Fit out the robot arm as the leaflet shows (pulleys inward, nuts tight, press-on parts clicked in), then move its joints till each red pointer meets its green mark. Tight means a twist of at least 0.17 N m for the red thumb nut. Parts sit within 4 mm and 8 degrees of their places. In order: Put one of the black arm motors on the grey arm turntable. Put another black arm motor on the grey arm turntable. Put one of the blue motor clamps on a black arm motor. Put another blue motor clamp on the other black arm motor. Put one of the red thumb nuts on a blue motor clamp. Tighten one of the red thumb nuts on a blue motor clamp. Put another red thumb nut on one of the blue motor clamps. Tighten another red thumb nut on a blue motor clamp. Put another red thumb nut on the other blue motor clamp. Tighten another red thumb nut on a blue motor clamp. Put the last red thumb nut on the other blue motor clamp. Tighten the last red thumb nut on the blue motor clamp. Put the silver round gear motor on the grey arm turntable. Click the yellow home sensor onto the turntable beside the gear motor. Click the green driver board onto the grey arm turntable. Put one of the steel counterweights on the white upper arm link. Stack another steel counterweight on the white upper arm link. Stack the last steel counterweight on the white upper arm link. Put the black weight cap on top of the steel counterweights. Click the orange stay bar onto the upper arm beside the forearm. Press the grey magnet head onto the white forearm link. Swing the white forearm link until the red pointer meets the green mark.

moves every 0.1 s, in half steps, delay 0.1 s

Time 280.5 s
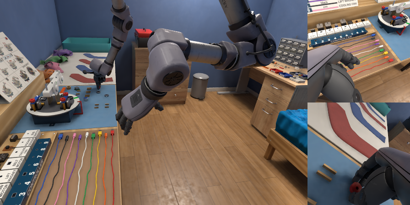C527 R406634566500600504481496598019t515527625i522561626m505562626r489540566l473538559e457520534 L494571374522581555594468509096t515512623i526395624m505394625r484394622l460398603e575523392

Rt502520494i499490497m500493497
Ri499491497m500493497r500500497l500500497
Ri499490497m500492497r500500497
Rl500500498
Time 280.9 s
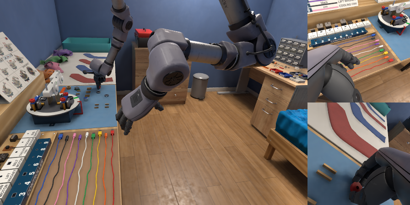C527 R406634566500600504482496598016t515530624i522560626m505562625r489540563l473538557e457521534 L494571374522581555594468509096t515512623i526395624m505394625r484394622l460398603e575523392

Rr500500497l500500498
hold
R500496500t501518495r500501497l500501498
R498476501
R497452499501498502500r500501498l500501498
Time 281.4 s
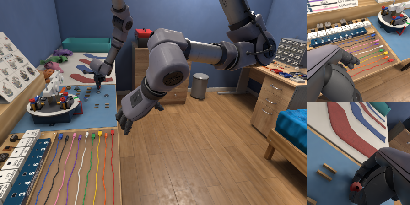C527 R406634566500600504481496598016t515530624i522560626m505561625r489541559l473538554e457520535 L494571374522581555594468509096t515512623i526395624m505394625r484394622l460398603e575523392

R494440487501486502500
R492438466498470501500r500501498l500501498
R482438438496458502500
R473440418497450503500
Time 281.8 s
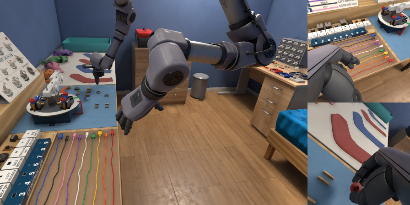C527 R405622563498600504471496596016t514530625i522560626m505562625r488542557l473539552e461510544 L494571374522581555594468509096t515512623i526395624m505394625r484394622l460398603e575523392

R468446407497450503500
R468448405496452502500
R466450401498452501500
R467452403498452501500
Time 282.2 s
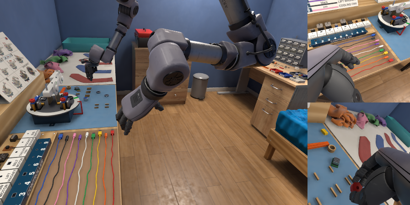C527 R398609543496600501438496579016t514530625i522560626m505562625r488542556l472540551e464502549 L494571374522581555594468509096t515512623i526395624m505394625r484394622l460398603e575523392

R466452401497450499500
R465452404497450499500
R464454402498446501500
R463456400498442501500
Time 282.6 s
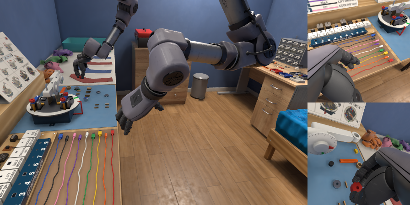C527 R391598522496600499414497551016t514530625i522560626m505562625r488542556l472540551e463500551 L494571374522581555594468509096t515512623i526395624m505394625r484394622l460398603e575523392

R464460402497438499500
R464460402497432499500
R466466412497432499500
R468472416500430500500
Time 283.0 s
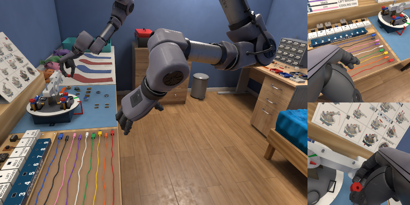C527 R383589500497600497400498506016t514530625i522560626m505562625r488542556l472540551e456499552 L494571374522581555594468509096t515512623i526395624m505394625r484394622l460398603e575523392

R471478423500428500500
R472482431499430498500
R474486444499434498500
R479492450500440500500
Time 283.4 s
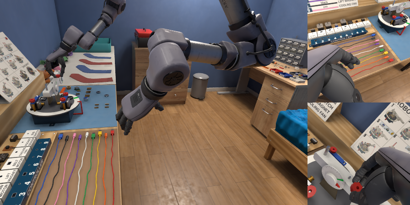C527 R377584483500600496411498454016t514530625i522560626m505562625r488542556l472540551e444498553 L494571374522581555594468509096t515512623i526395624m505394625r484394622l460398603e575523392

R482494458500444500500
R482498464500448500500
R483500470500452500500
R486502473500454500500
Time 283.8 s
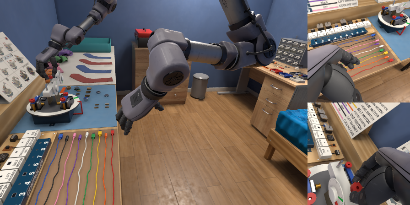C527 R373582473501600497439498421016t514530625i522560626m505562625r488542556l472540551e432498552 L494571374522581555594468509096t515512623i526395624m505394625r484394622l460398603e575523392

R485502476500454500500
R484504479500452500500
R484506479500450500500
R485508480502448499500
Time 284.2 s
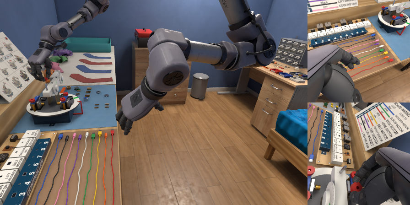C527 R369583468502600497470498404016t514530625i522560626m505562625r488542556l472540551e421499548 L494571374522581555594468509096t515512623i526395624m505394625r484394622l460398603e575523392

R483512481502440499500
R479516483500434500500
R478520485497432499500
R480524489499430498500t503518494r500501500l500501500
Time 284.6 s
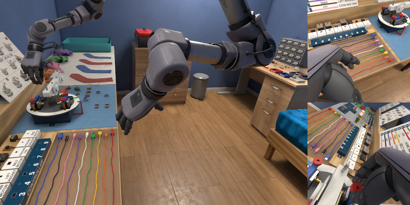C527 R365586464502600498515498401016t514530625i522560626m505562625r488542556l472540551e415509537 L494571374522581554594468509096t515512623i526395624m505394625r484394622l460398603e575523392

R479530496500430500500
R477534501500428500500
R478538510502428499500
R480540515502434499500
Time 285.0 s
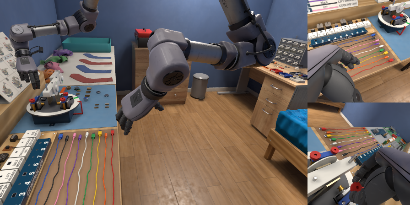C527 R360592463502600497564496423016t515530624i522560626m505562625r488543556l472540551e409522516 L494571374522581554594468509096t515512623i526395624m505394625r484394622l460398603e575523392

R486540513502454499500
R493536509503476501500
R499524507
R502510504504498500500
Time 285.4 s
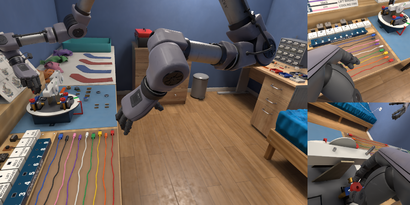C527 R357600465503600497586496450016t515530624i522560626m505562625r488543556l472540551e404526499 L494571374522581555594468509096t515512623i526395624m505394625r484394622l460398603e575523392

hold
R500500500
hold
R502500499500500500500
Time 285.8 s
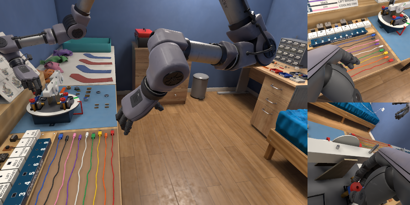C527 R357601465503600499587497451016t515530624i522560626m505562625r488543556l472540551e404526497 L494571374522581555594468509096t515512623i526395624m505394625r484394622l460398603e575523392

R504500500
R504502500
R502504499
R499506498
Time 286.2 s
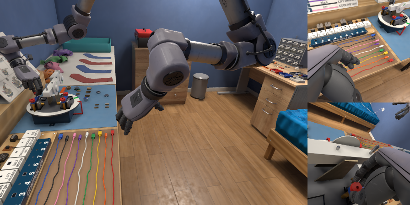C527 R358601465503600499587497451016t515530624i522560626m505562625r488543556l472540551e404527498 L494571374522581555594468509096t515512623i526395624m505394625r484394622l460398603e575523392

hold
R500502500
hold
hold
R500502500498512501500t502520494i499488496m500490496
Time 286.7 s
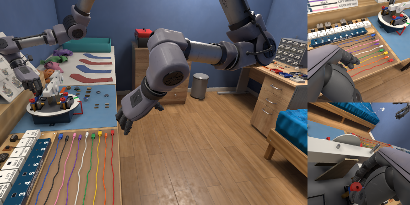C527 R358602465503600499587497451016t515530624i522560626m505562625r488543556l472540551e404527497 L494571374522581555594468509096t515512623i526395624m505394625r484394622l460398603e575523392

R500504500497526499500t502525491i499486495m500488494
R500506500499546498500
R500506500500568500500
R500504500500588500500
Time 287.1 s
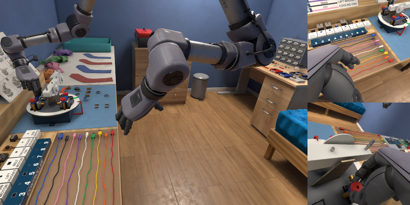C527 R358602465503600498571496430015t514530624i522560626m505561625r488543556l472540551e406526503 L494571374522581555594468509096t515512623i526395624m505394625r484394622l460398603e575523392

R500504500502604499500
R499506498502606499500
R499506498501608497500
R499506498503604497500
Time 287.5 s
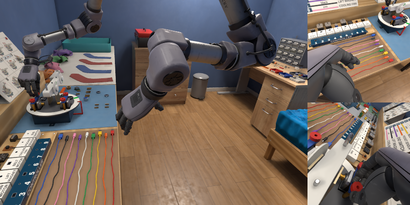C527 R358602464503600498503498400015t514530624i522560626m505561624r488543556l472540551e416522523 L494571374522581555594468509096t515512623i526395624m505394625r484394622l460398603e575523391

R499506498505598496500
R499504498507596497500
R497504499507594497500
R497504499510596498500
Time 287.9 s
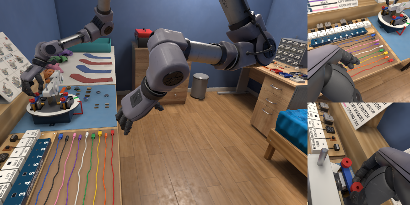C527 R358602464506600499434503425015t514530624i522559626m505561624r488543556l472540551e432525526 L494571374522581555594468509096t515512623i526395624m505394625r484394622l460398603e575523392

R500504500511600500500
R500504500512606503500
R500504500514610503500t504526490m500489496
R500504500514606503500
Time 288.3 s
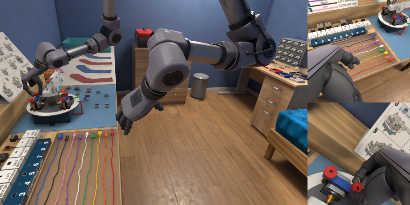C527 R357602464507600500402507483015t514529624i521559625m505561624r488543556l472540551e445535512 L494571374522581555594468509096t515512623i526395624m505394625r484394622l460398603e575523392

R500504500514608503500
R500504500514610503500
R500504500514608503500
R501504502513608501500
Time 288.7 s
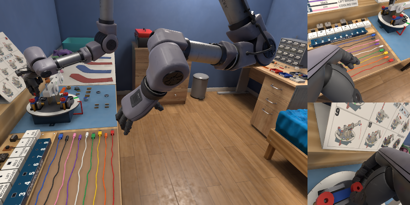C527 R357603464507600504426502568015t513530624i521559625m505561625r488543556l472540551e443541490 L494571374522581554594468509096t515512623i526395624m505394625r484394622l460398603e575523392

R501504502512608502500
R501502502513604501500t503515496i499493498m500493498
R503502501511586500500t500501500i500499500m500499500
R503502501508564499500t500499500i500501500m500500499
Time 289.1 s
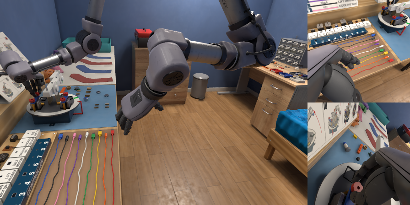C527 R356603465509599506487496599016t513530624i522559626m505562625r488543556l472540551e427539473 L494571374522581555594468509096t515512623i526395624m505394625r484394622l460398603e575523392

R502502499506534498500m500500499
Rt501500499i500501499m500500499
Rt501499500i500501500m500500499
R502502499500500500500t501495500i500504500m500504500
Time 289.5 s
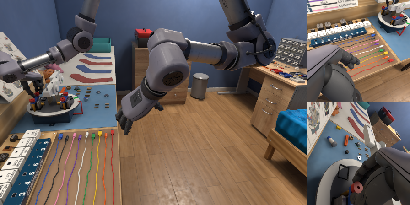C527 R357603465511599507516492598019t513528624i522561626m505564625r488543556l472540551e419536468 L494571374522581555594468509096t515512623i526395624m505394625r484394622l460398603e575523392

Rt501494500i501509500m500507500r500498504l500498504
Rt501497500i501510499r500497506l501497505
Rt501500500i501505500m500502500r500498507l501498506
R500498500498488501500m500499500r500499506l500499505
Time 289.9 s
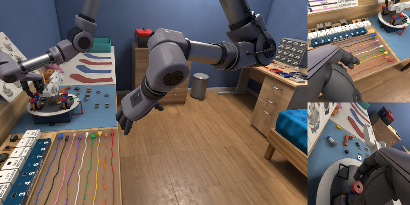C527 R357603465511599507516492598031t514523624i522569625m505570625r488541559l473539554e419536468 L494571374522581555594468509096t515512623i526395624m505394625r484394622l460398603e575523392

R502494499496458500500i500498500
R504494498493430499500r500500503
R504496498490408498500i500499500
R503500501488396498500r500500501
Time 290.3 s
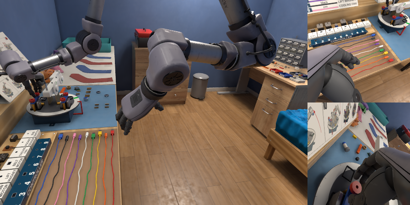C527 R357602464509599506478496598030t515524624i522569625m505569625r489540566l473538559e427539472 L494571374522581555594468509096t515512623i526395624m505394625r484394622l460398603e575523392

R503500501488392498500
R501500502488394498500
R500498500487392499500
R500498500487392499500
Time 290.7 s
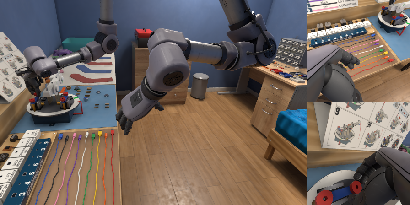C527 R357602464508600505414504551030t515524624i522569625m505569625r489540566l473538559e443541489 L494571374522581555594468509096t515512623i526395624m505394625r484394622l460398603e575523391

R501500502487392499500
R501500502487394499500
R501498502487394499500
R498498501486396497500
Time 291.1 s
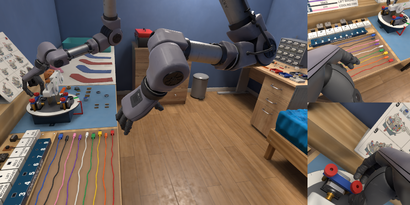C527 R358602464506600502402507481030t515524624i522569625m505569625r489540566l473538559e446535512 L494571374522581555594468509096t515512623i526395624m505394625r484394622l460398603e575523391

R498498501488402497500
R499498503488406497500
R499498503488404497500
R496498502489406496500
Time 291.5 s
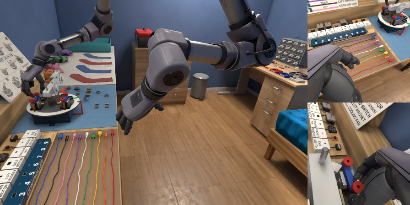C527 R358602465508600500450503413030t515524624i522569625m505569625r489540566l473538559e431525527 L494571374522581555594468509096t515512623i526395624m505394625r484394622l460398603e575523392

R496496500489404496500
R496496500487398495500i500499500
R497496499487394495500t500503500i500496500m500496500
R498496496487390495500t500504500i500495500m500495500
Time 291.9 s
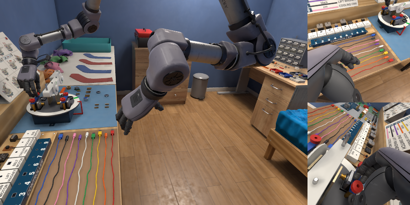C527 R358602465510599499524496403030t515524624i522569625m505569625r489540566l473538559e414522520 L494571374522581555594468509096t515512623i526395624m505394625r484394622l460398603e575523392

R497498499489402496500i500495500m500495500
R497502499491416495500t500504500i500496500m500495500
R502502499498468496500i500497500
R502500499506530498500t500503500i500499500m500500499
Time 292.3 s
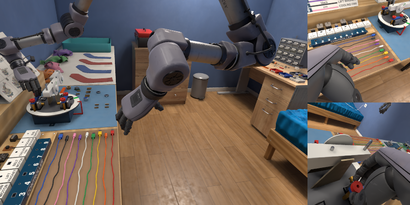C527 R357603465513599498577488438020t515528624i522563626m505563625r489540566l473538559e401525497 L494571374522581554594468509096t515512623i526395624m505394625r484394622l460398603e575523392

R501502502511576500500t500507498i500497499m500498499r500500499
R500500500512598502500t502515496i499493498m500493497r500500497l500500498
R502500499510608502500t503520493i499489496m500488495
R502500499510608502500r500500497l500500497
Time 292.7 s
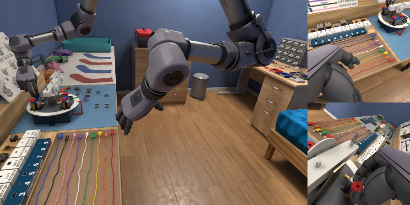C527 R358603465512599499539494408018t514530624i522563625m505563625r489540565l473538559e408524511 L494571374522581555594468509096t515512623i526395624m505394625r484394622l460398603e575523391

R502500499510606502500m500489496r500500497
R502500499509598505500l500500498
R500500500509594505500t503518494i499491497r500500497l500500498
R502498499508596503500r500501497l500500498
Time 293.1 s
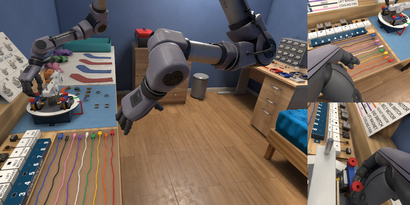C527 R358603464509600499456503410016t514531624i522561625m505562625r489540561l473538555e424523527 L494571374522581555594468509096t515512623i526395624m505394625r484394622l460398603e575523392

R502498499508596503500t502517495i499491498m500490497l500501498
R500500500511600504500t502516495i499492498r500501497l500501498
R500500500512608503500t502515496m500491497l500501498
R500500500514610503500t502513496i499493498m500493497r500501498l500501498
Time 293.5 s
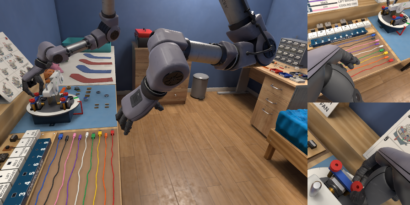C527 R357603464507600499411506455016t514530624i522561625m505562625r488541558l473538553e441531519 L494571374522581555594468509096t515512623i526395624m505394625r484394622l460398603e575523392

R500500500514610503500t502512496i500494498
R500500500514608503500t502510497i500495499m500494498r500501499l500501499
R500500500514610503500t501509498m500495498l500501499
R499500498514608503500
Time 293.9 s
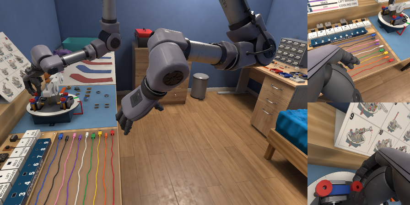C527 R357603464506600503411505545017t515530624i522562625m505562625r488543556l472540551e446539498 L494571374522581554594468509096t515512623i526395624m505394625r484394622l460398603e575523392

R499500498513608501500t500510497
R500498500513610501500t501510497i500496499
R500498500513606501500t501506498i500497499m500496498
R500498500511592500500t500502500i500499500m500499500
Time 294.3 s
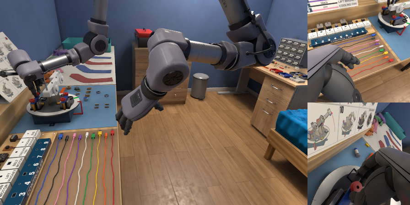C527 R357603464508600505472497596017t515530624i522562626m505562626r488543556l472540551e434540478 L494571374522581554594468509096t515512623i526395624m505394625r484394622l460398603e575523392

R500498500508574499500t500499500i500501500m500501500
R500498500506544498500
R502498499504514498500t500499500i500501500
Ri500501500m500501499
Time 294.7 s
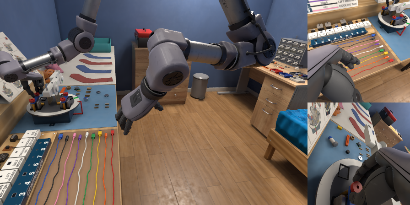C527 R357603465510599506516493598020t515528624i522563626m505564626r488543555l472540551e420536469 L494571374522581555594468509096t515512623i526395624m505394625r484394622l460398603e575523392

Rt500497500i500503500m500503500
Rt500495500i501507500m500505500r500499503l500499503
Rt500497500r500498506l501498505
Ri500503500r500497507l501498506
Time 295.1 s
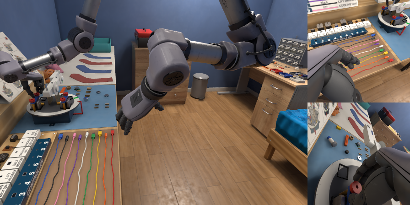C527 R357602465511599506516492598028t514524624i522568626m505567626r488542557l472539552e420536469 L494571374522581555594468509096t515512623i526395624m505394625r484394622l460398603e575523392

R500500500497494499500r500498506l500499505
R499496498495466498500t501501500r500500505l500499504
R497494499493436499500
R502498499490412498500
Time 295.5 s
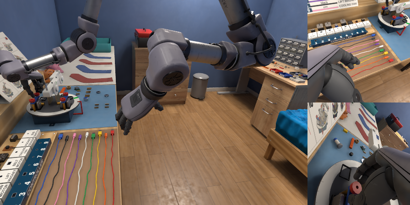C527 R357602464511599506505494600030t515524624i522569626m505569626r489540564l473538558e422537470 L493571374522581555594468509096t515512623i526395624m505394625r484394622l460398603e575523392

R503500501490398498500
R503500501489394500500
R503500501487392499500
R501500502487392499500
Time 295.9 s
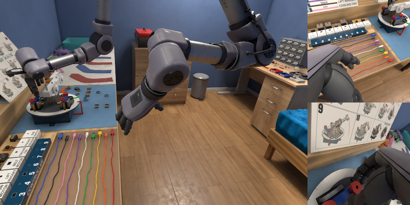C527 R357602464508600505430502571029t515525624i522569626m505569626r489540566l473537559e439541483 L494571374522581555594468509096t515512623i526395624m505394625r484394622l460398603e575523392

R501500502487390499500
R501500502487392499500
R501498502487392499500
R501498502487392499500
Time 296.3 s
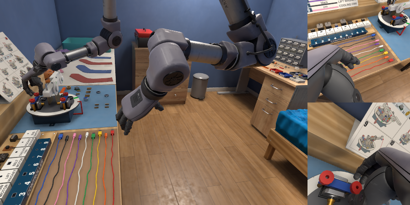C527 R357602464507600503400507496029t515525624i522569626m505569626r489540566l473537559e446537505 L494571374522581555594468509096t515512623i526395624m505394625r484394622l460398603e575523391

R501498502486394497500
R499498503486398497500
R496498502486404497500
R499500503488406497500
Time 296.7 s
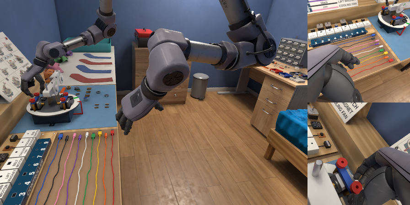C527 R358602464507600500433505426029t515525624i522569626m505569626r489540566l473537559e436528524 L494571374522581555594468509096t515512623i526395624m505394625r484394622l460398603e575523391

R499498503489408496500
R498496501489406494500
R497496499487396495500
R496496500485392496500t500504500i500495500m500496500
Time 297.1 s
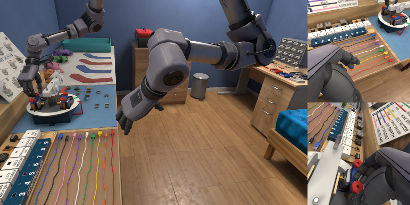C527 R358602465510600499488500401029t515525624i522569626m505569626r489540566l473537559e418522525 L494571374522581555594468509096t515512623i526395624m505394625r484394622l460398603e575523392

R497496499487394495500t500505500i499494500m500494500
R499498498489398496500i499493500
R499502498491412495500t500505500m500496500
R500504500t500505499i500496499m500497499
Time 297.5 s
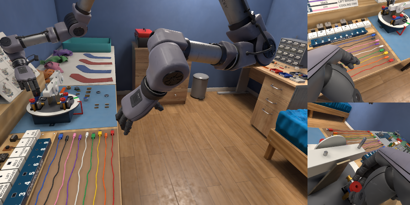C527 R357602465512599498569490429020t516529625i522564626m505564626r489540566l473537559e404525503 L494571374522581554594468509096t515512623i526395624m505394625r484394622l460398603e575523392

R500502500504520498500t501514496i499493497m500494497r500500497l500501498
R503502501509568500500t500518494i499491497m500492496l500500497
R503500501512594502500t500514495i499492497m500494497r500500497
R502500499512606502500t501515495i499491497m500492497r500500497l500500498
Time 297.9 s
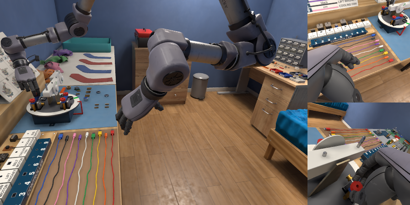C527 R357603465512599499552492415016t515531624i522563625m505563625r489541563l473538557e404525503 L494571374522581555594468509096t515512623i526395624m505394625r484394622l460398603e575523392

R502500499510608502500t502514496m500491497l500500498
R500500500510604502500t503517495r500500497l500500498
R500500500510600502500t503518494i499491498m500491497r500501497l500500498
R500502500509598505500t503517495l500501498
